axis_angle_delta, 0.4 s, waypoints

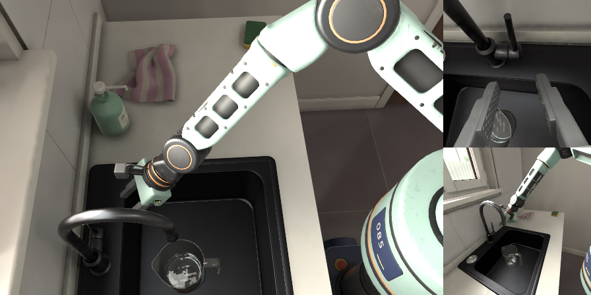R 725 -104 952, 64 19 -74, 26 -97 -2, 40. Camera 543 219 1809, -4 -47 -88, -100 6 1

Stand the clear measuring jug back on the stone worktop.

position: -12.7 -0.4 -6.2; rotation: -0.63 0.65 0.43 2.8; gripper: 4.5
